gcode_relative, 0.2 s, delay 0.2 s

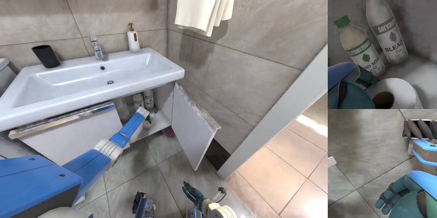R 328 -73 330, 62 77 -16, -13 -10 -99, 29, tips 15 25 124, 21 69 125, 4 69 125. L 741 256 371, 19 -18 -96, -78 -63 -4, 88, tips 15 7 123, 21 -99 126, 4 -94 126. Base. Head 10 43. Camera 133 14 1069, 72 13 -68, 17 -98 0

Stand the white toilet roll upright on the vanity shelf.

T1 G91 G1 X0.0 Y0.0 Z0.0 A0.0 B0.0 C0.0 S29.2
T2 G91 G1 X0.0 Y0.0 Z0.0 A0.0 B0.0 C0.0 S94.1
T2 M100 (thumb) 0.0 6.8 -1.1
T2 M100 (index) 0.1 -6.4 -1.6
T2 M100 (middle) 0.0 -6.5 0.1
